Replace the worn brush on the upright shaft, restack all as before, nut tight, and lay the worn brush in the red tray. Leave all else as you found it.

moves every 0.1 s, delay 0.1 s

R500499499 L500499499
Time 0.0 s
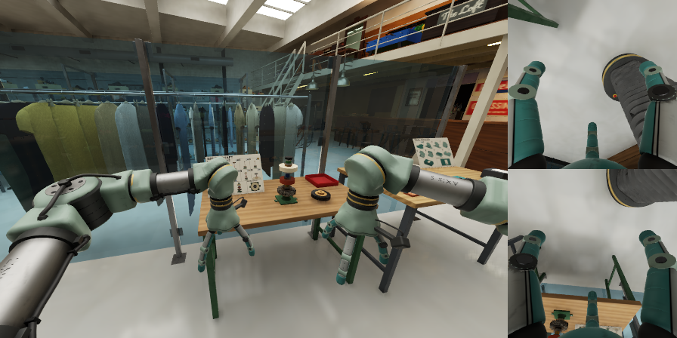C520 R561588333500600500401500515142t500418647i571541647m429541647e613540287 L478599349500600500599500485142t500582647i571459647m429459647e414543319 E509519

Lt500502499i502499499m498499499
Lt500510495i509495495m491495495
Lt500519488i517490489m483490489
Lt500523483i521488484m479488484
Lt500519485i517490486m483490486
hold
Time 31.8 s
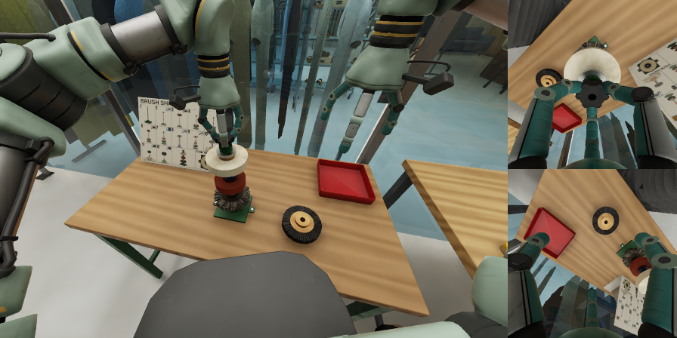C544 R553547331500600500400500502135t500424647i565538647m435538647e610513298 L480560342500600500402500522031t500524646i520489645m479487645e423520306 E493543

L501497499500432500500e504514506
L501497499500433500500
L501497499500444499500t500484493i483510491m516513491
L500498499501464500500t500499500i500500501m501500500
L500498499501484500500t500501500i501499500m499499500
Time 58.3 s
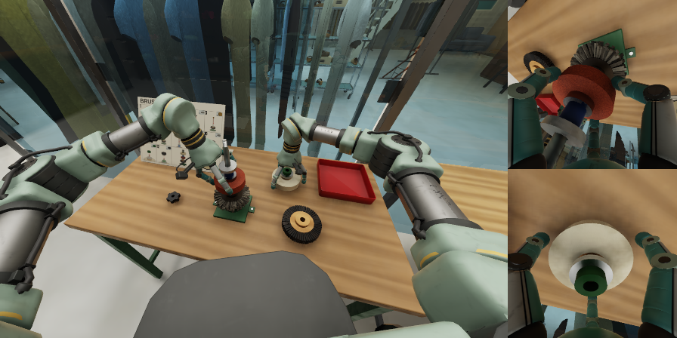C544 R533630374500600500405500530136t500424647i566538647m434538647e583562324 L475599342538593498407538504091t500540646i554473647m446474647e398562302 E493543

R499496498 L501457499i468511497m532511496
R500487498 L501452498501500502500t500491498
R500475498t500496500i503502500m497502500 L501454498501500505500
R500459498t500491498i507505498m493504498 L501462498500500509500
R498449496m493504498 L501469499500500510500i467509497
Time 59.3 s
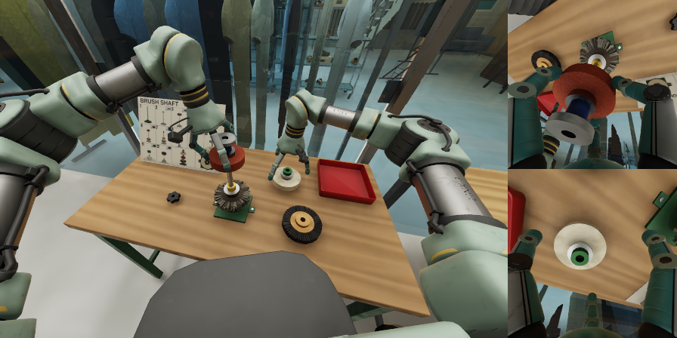C544 R528609367491600502403491524142t500415645i573543645m427542645e589552322 L476573342521598499402521504090t500540646i554475647m446476647e408536305 E493543

R460494444503488519500 L499451499500500499500
R454497450502489518500 L498447498i467509496
R448501459502490515500 L496447499
R440506473501493510500 L485457498i466508496
R437511485501496506500 L470469498
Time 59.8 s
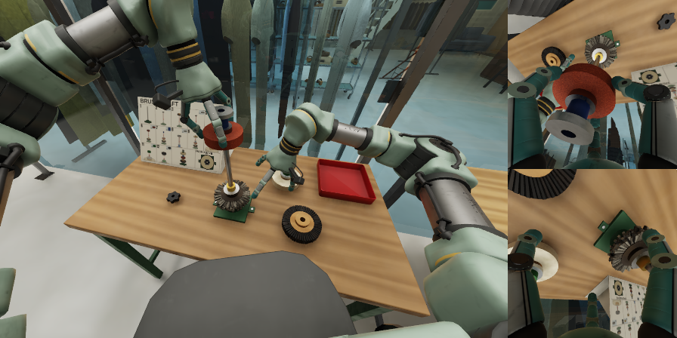C544 R509607345466594503406466507142t500415645i573542645m426542645e594562319 L476553342521598499402521504090t500540645i554475647m446475647e411522303 E493543

R442518495 L452483497500500499500
R452523499 L440492497m534508496
R471525499 L434497496t500494499
R486523499500500500500t500507502i497498502m503498502 L433498495500500499500
R498516499t500516502i490494502m510494502 L434498495
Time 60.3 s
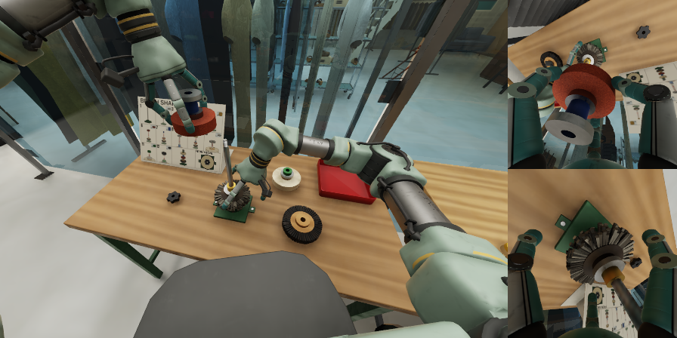C544 R487616341461592502408461503142t500415645i573542645m426542645e577571324 L454546341522598499402522504090t500540645i554475647m446475647e397517292 E493543

Ri490494501 L434498496500500499500
Rt500511500i490494500m510494500 L434498496
Rt500506500i501501500m499501500 L434498496500500499500
Rt500504500m499501501 L437498496
Rt500503500 L442497496
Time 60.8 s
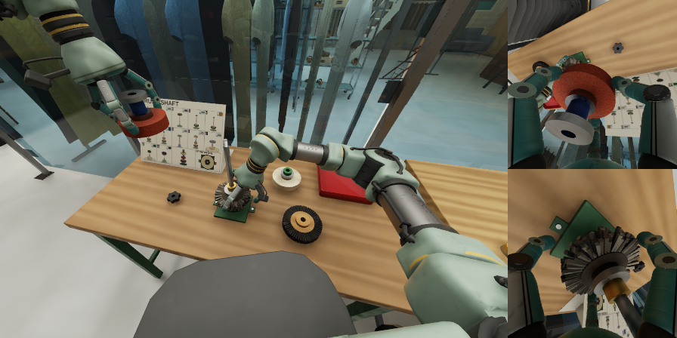C544 R486620342461592502408461503133t500433646i568538645m432538645e577573324 L428546340523597499403523504090t500540645i554475647m446475647e386517283 E493543

Rt500503500 L453497497500500500500m535508496
Rt500496501i494497502m506497502 L466497497i465508496
Rt500501502i484491504m516491504 L482498498t500495499
Rt500511502i472484505m527484505 L493498498
Rt500520501i465480504m535480504
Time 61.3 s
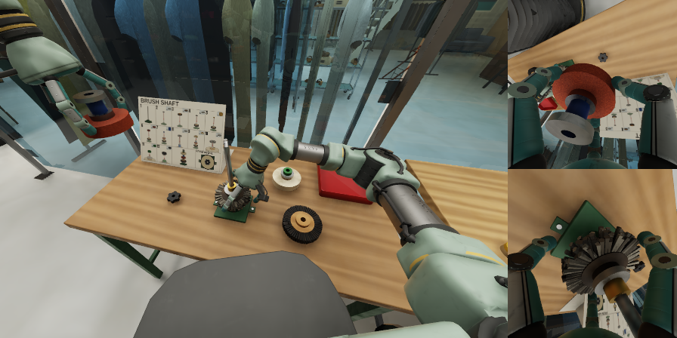C544 R486619342461592502408461503131t500434648i567538647m432538647e577573324 L408546339524597499403524504090t500540645i554475647m446475647e381516276 E493543

Ri465481503
Rm535484503 Lm535507496
hold
Rm535485503 L503497499
L504497499
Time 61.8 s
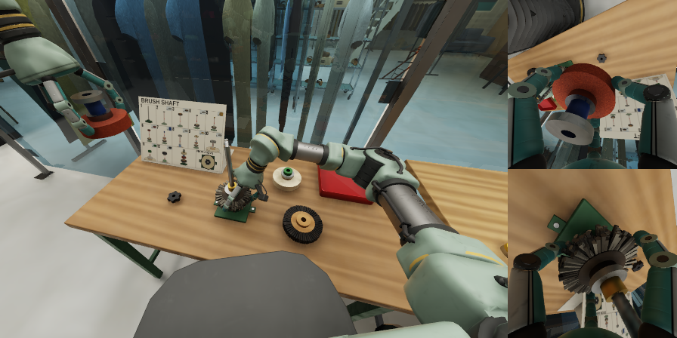C544 R486619342461592502408461503117t500449649i566534647m433534647e577573324 L408546339524597499403524504090t500540645i554475647m446475647e381516276 E493543

Ri465485503 L504497499m536507495
L504497499
hold
Lt500496499i465507496
hold
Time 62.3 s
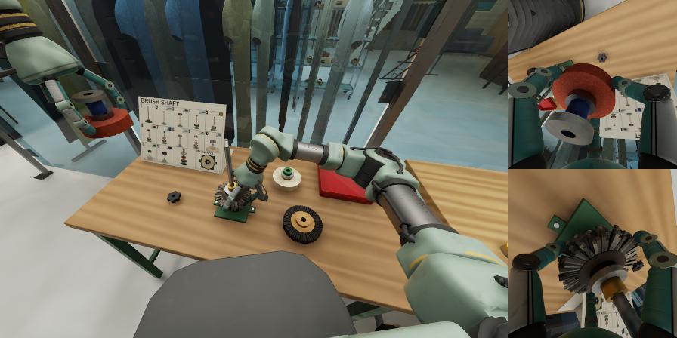C544 R486619342461592502408461503118t500449649i566534647m433534647e577573324 L409546339524597499403524504090t500540645i554474647m446475647e382516276 E493543

hold
R502494499
R500487499
R498474499
R498461499t500506500i466487503m535487503 L502497498
R498446499 Lm535506496
R499437499t500508500i466489503m534489503
